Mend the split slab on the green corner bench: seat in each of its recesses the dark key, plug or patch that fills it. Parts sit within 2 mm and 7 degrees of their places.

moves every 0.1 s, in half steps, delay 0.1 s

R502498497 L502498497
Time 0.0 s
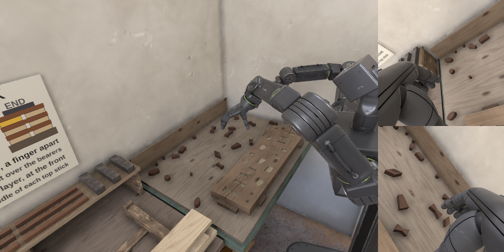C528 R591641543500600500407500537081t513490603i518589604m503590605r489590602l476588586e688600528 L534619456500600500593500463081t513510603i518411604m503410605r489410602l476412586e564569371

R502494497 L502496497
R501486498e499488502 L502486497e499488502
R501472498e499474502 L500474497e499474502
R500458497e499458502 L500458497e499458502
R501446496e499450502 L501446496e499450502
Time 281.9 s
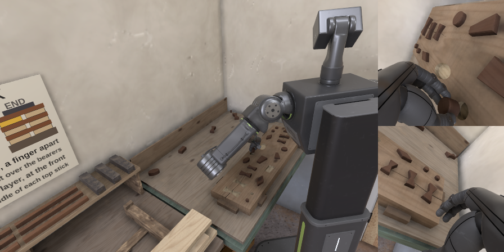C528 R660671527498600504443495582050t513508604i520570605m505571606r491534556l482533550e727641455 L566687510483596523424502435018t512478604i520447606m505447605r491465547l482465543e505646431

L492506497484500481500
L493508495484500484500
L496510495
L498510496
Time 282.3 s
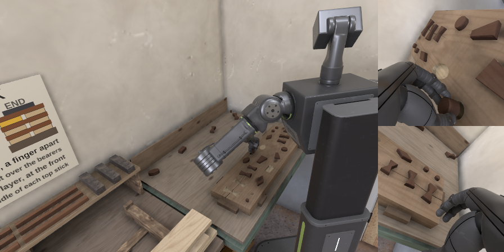C528 R660671527498600504443495582050t513508604i520570605m505571606r491534556l482533550e727641455 L565688509493599514424504435018t512478604i520447606m505447605r491465547l482465543e501643433

L501510498
L501510498
L500508497
L498506496
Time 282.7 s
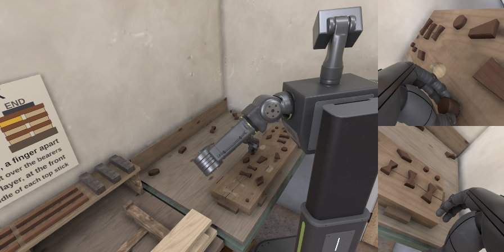C528 R660671527498600504443495582050t513508604i520570605m505571606r491534556l482533550e727641455 L565690509494599513424504435018t512477604i520447606m505447605r491465547l482465543e501642433

L497506498
L497506500
L502508501
L503508500
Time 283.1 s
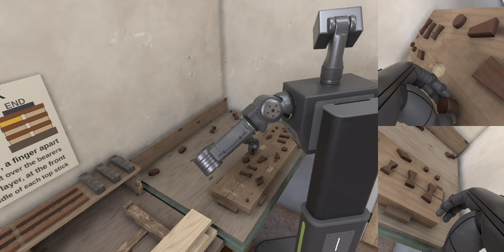C528 R660671526498600504443495582050t513508604i520570605m505571606r491534556l482533550e727641455 L565691509494599513424504435018t512477604i520447606m505446605r491465547l482465543e501642433

hold
L500506497
hold
hold
hold
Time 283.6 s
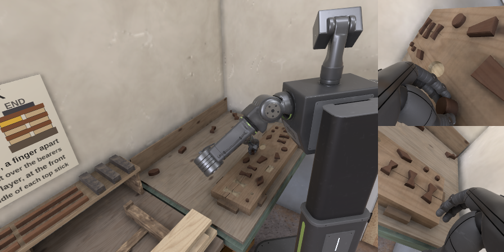C528 R660671526498600504443495582050t513508604i520570605m505571606r491534556l482533550e727641455 L565691509494599513424504435018t512478604i520447606m505447605r491465547l482465543e502643433

L500502497t501494499i499504499m500503499
L500500497t501500500i500501500m500501500
Lt500501500i500499500m500499500
L500498497t500502500i500498500m500498500
L500492497t500502500i500497500m500498500
L500484497t500503500i500497500m500497500
L500470500t500508500i500489500m500491500r500501503l500501502
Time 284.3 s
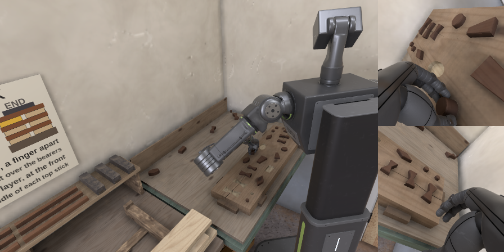C528 R660671527498600504443495582050t513508604i520570605m505571606r491534556l482533550e727641455 L565691509494599513424504435023t512480604i520445606m505444605r491465547l482465543e502643433

L504462505500500497500t501513500i500485499m500486500
L521470525490500486500t501510500r500502504l501502505
L537484544483502476500r500501505l500501503
L535494540485502477500r500500504l500500503
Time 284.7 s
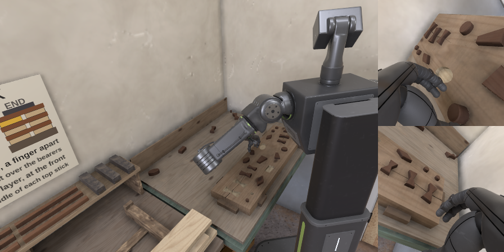C528 R660671526498600504443495582050t513508604i520570605m505571606r491534556l482533550e727641455 L567686511497599510424505435048t512491604i520430605m505431605r491466551l482466546e501642435

Ll500500501
L508498506r500500502l500500501
Ll500500501
Lr500500501
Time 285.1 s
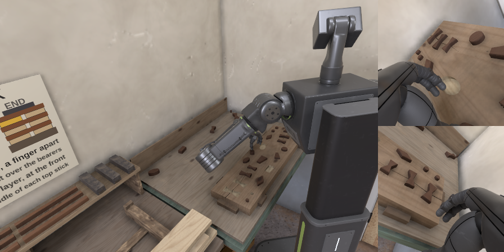C528 R660671527498600504443496582050t513508604i520570605m505571606r491534556l482533550e727641455 L571685515506600505424508435051t513492604i520429605m505430605r491467555l482467548e503646441

hold
hold
hold
L498500499
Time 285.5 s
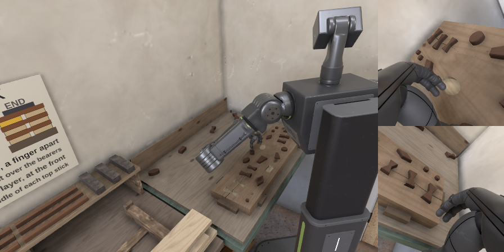C528 R660671527498600504443496582050t513508604i520570605m505571606r491534556l482533550e727641455 L571685515506600505424508435051t513492604i520429605m505430605r491466555l481466549e503646442

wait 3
L502504497
L502510494497500500500
L502518494
L501522496
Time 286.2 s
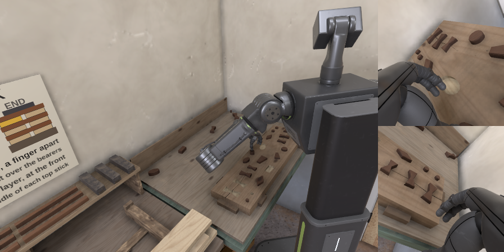C528 R660671527498600504443496582050t513508604i520570605m505571606r491534556l482533550e727641455 L571686515506600505424507435051t513492604i520429605m505430605r491466555l481466549e504646441

L500528497500500500500
L500532497t500500501
L498528499
L498524499
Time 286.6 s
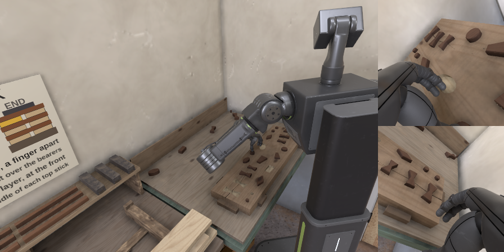C528 R660671526498600504443495582050t513508604i520570605m505571606r491534556l482533550e727641455 L571688515505600504424506435050t512492604i520429605m505430605r491466555l481466549e504647442

hold
hold
Lt501499501
hold
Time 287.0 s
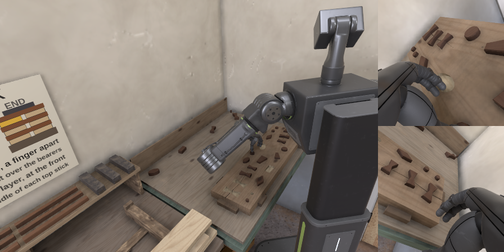C528 R660671526497600504443495582050t513508604i520570605m505571606r491534556l482533550e727641454 L571689515504600503424505435051t512493604i520429605m505430605r491466555l481466549e505647442

L491520499502498497500t501501501i500498500m500498500
L468520497504488498500
L440520491506478499500t501502501m500498500
L413520487506468502500t500505501e476462434
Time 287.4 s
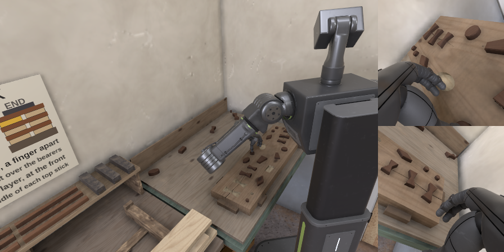C528 R660671526497600504443495582050t513508604i520570605m505571606r491534556l482533550e727641455 L570689515503600503425505434049t514490605i520428605m505428605r491466555l481466549e504647441

L396520484507464505500t496512501
L386520485505462506500t493519501
L386506485505460506500t497506499
L387500483504460508500t499500499
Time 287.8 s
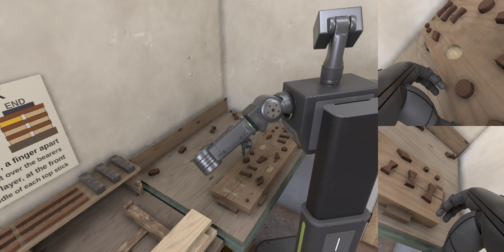C528 R660671527498600504443495582050t513508604i520570605m505571606r491534556l482533550e727641455 L555692513500600506440505420055t514495606i520427605m505428605r491466555l481466549e500640431

L385500482504460508500e493458438
L380500483503460510500e500466438
L372500483502460511500t500499500e506474443
L368500482500460510500
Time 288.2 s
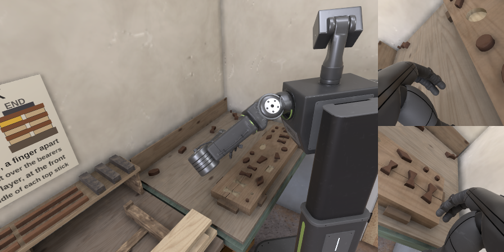C528 R660671526498600504443495582050t513508604i520570605m505571606r491534556l482533550e727641455 L535692511495600508459505409055t513495605i520427605m505428605r491466555l481466549e497632421

L364500481500460510500
L364500481499460509500
L362500480499462509500
L364500481499464509500
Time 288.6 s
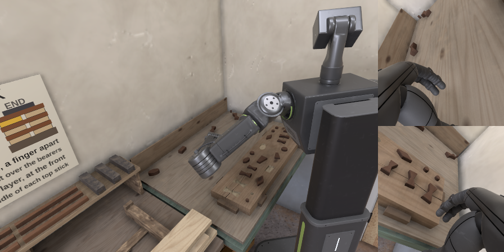C528 R660671526498600504443495582050t513508604i520570605m505571606r491534556l482533550e727641455 L515692508490599506478504403054t513494605i520427605m505428605r491466555l481466549e498628413

L361500482499464509500
L362500483499466509500
L361500482499468509500
L361500482499470509500
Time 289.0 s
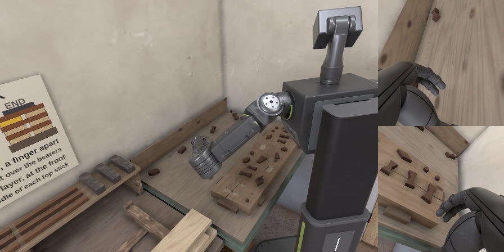C528 R660671526498600504443495582050t513508604i520570605m505571606r491534556l482533550e727641455 L489692505484599502501502400054t513494605i520427605m505428605r491466555l481466549e498625411

L361500482498472506500
L362498483498474506500
L362498483498474506500
L362498483498476506500e471472543
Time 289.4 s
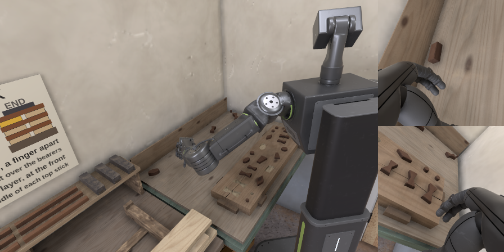C528 R660671526498600504443495582050t513508604i520570605m505571606r491534556l482533550e727641454 L466693502481598498517501402054t513494605i520427605m505428605r491466555l481466549e496623413

L362502483498478506500
L365502482497482505500
L371504484497484505500
L390504485499486504500
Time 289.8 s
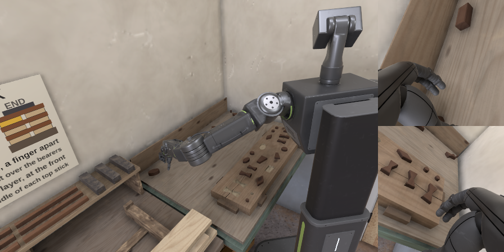C528 R660671526498600504443495582050t513508604i520570605m505571606r491534556l482533550e727641454 L443693499480598494530500405054t513494605i520427605m505428605r491466555l481466549e491618422

L417504490499488504500
L451502492
hold
hold
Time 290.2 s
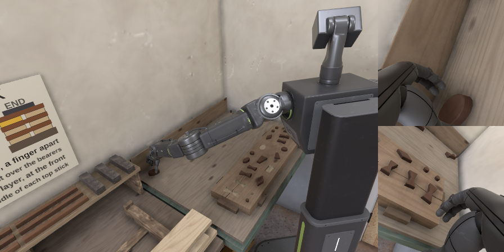C528 R660671527498600504443496582050t513508604i520570605m505571606r491534556l482533550e727641454 L428694498479597492536500407054t513494605i520427605m505428605r491466555l481466549e489619430

hold
L501498498
Li500502500m500501500l501501501
L498510499500502503500t500496500i500506500m500505500
L497526498
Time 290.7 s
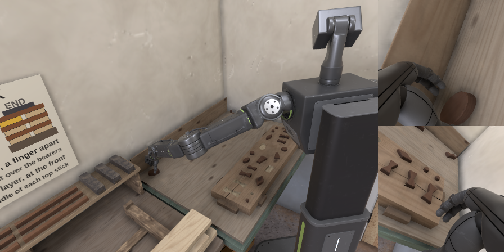C528 R660671527498600504443496582050t513508604i520570605m505571606r491534556l482533550e727641454 L426695497478597491536500407054t513494605i520427605m505428605r491466555l482467549e489619431

L497532498500502503500t500496500i500506500m500505500
L500526500t500496500i500505500m500505500
Lt500496500i500505500m500505500
Lt500496500i500505500m500505500
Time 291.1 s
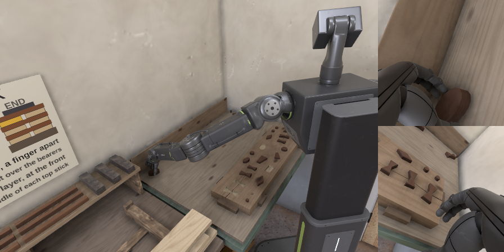C528 R660671527498600504443496582050t513508604i520570605m505571606r491534556l482533550e727641454 L426699497477597492536500407044t513490605i520434605m505433605r492466555l482467550e490624433

Lt500496500i500504500m500505500
L501498498t500496500i500504500m500505500
Lt500496500i500504500m500505500
Lt500495500i500504500m500505500
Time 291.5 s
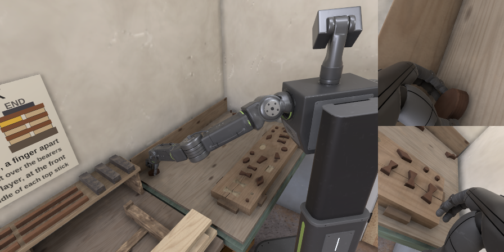C528 R660671527498600504443496582050t513508604i520570605m505571606r491534556l482533550e727641454 L426700497477597492535500406033t513486605i520440605m505440605r492466555l482467550e491624433

Lt499500500i499504500m500501500
Lt500495499i499501500m500502499
Lt500489498i499503499m500504498r500500498l500500498
Lt501483496i499505498m500507497
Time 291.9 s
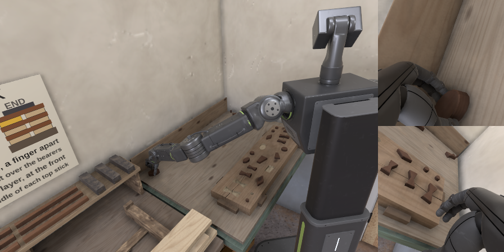C528 R660671527498600504443496582050t513508604i520570605m505571606r491534556l482533550e727641454 L426700497477597492535500406031t513485605i520442605m505442605r492466555l482467550e491624433

L502498497i499506498r500500497l501500498
Lt501484497i499508499m500508498l501500498
Lr500500498
Lt501485497r500500498l500500498
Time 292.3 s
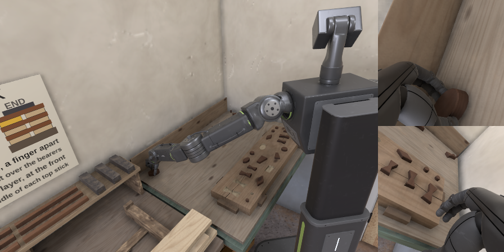C528 R660671527498600504443496582050t513508604i520570605m505571606r491534556l482533550e727641455 L426700497477597492535500406029t513483604i520442605m505442605r492467553l483467547e491624433

Li499508498r500500498l500500498
hold
Lr500500498l500499498
L504488498500502500500
L511458498500510500500
L522430501500522500500m499508497r500499498l500499499
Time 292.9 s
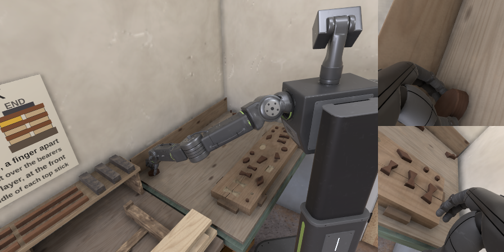C528 R660671527498600504443496582050t513508604i520570605m505571606r491534556l482533550e727641454 L426700497477597492535500406028t513483605i520442605m506442606r492467550l482466544e491624433

L541420505500534500500
L559430507500542500500
L569446510500548500500
L575460509500550500500
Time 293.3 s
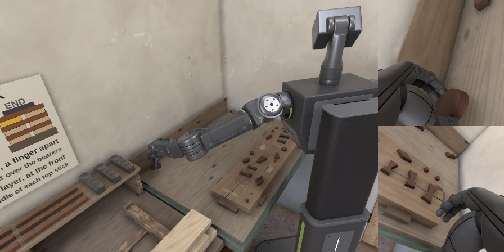C528 R660671526498600504443496582050t513508604i520570605m505571606r491534556l482533550e727641455 L431689498476597495520500402028t513483605i520442605m505442605r492466548l482465543e489617426

L576474510500550500500
L579482510501550498500i500507498r500499499l500499499e513510472
L581488511501550498500
L582492509501548498500
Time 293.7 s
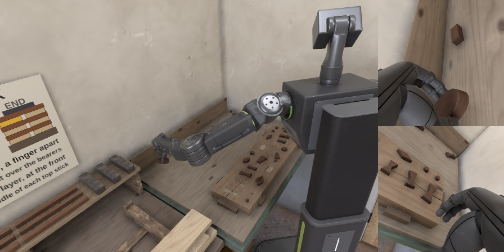C528 R660671526498600504443496582050t513508604i520570605m505571606r491534556l482533550e727641455 L442684500475597501495500400028t513483605i520442605m505442605r492466548l482465543e492618419

L582494512501548498500
L585498512501548498500
L587498513501550498500
L588498514501550498500e504506498
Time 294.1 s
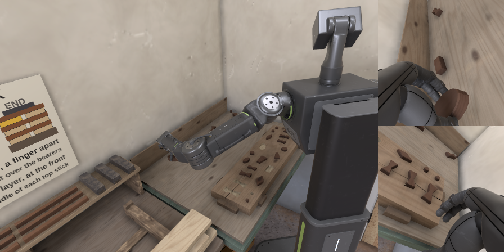C528 R660671526498600504443496582050t513508604i520570605m505571606r491534556l482533550e727641455 L457682502477597510464501407028t513483605i520442605m505442605r492465547l482464542e493620417

L590498512501550498500e500502503
L591500513500550500500e499500504
L594500513500550500500e497500508
L597500515501550498500e495500511
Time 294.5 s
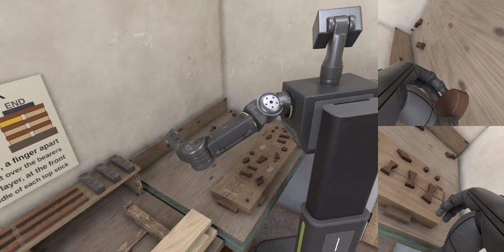C528 R660671527498600504443496582050t513508604i520570605m505571606r491534556l482533550e727641454 L472682505481597516439501421028t513483605i520442605m505442605r492465547l482464542e494621416

L600498515501550498500e492498519
L602498516501550498500e490494520
L603498517501548498500e487492528
L606498517501548498500e486488534
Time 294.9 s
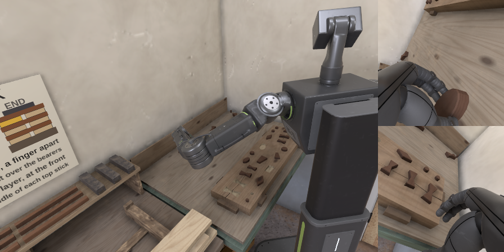C528 R660671526498600504443496582050t513508604i520570605m505571606r491534556l482533550e727641455 L488682508486597521419501442028t513483605i520442605m505442605r492465547l482464542e492620419

L610498517500548500500
L615496518500550500500
L619498519501550498500
L623498521500550497500
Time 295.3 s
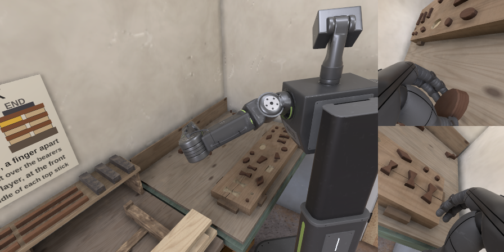C528 R660671527498600504443496582050t513508604i520570605m505571606r491534556l482533550e727641454 L504682511491597524407501463028t513483605i520442605m505442605r492465547l482464542e490617425

L625498521500548497500
L628498520500548500500
L634496522501548498500
L640496524501546498500
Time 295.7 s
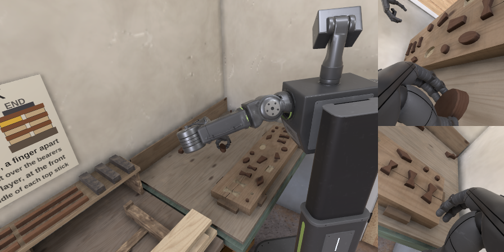C528 R660671527498600504443496582050t513508604i520570605m505571606r491534556l482533550e727641454 L528682515500597525400501495028t513483605i520442605m505442605r492465547l482464542e488617437

L642496525501544498500
L642496525500540500500e551582590
L639498526500538500500e547556600
L637500524501534498500e544534607
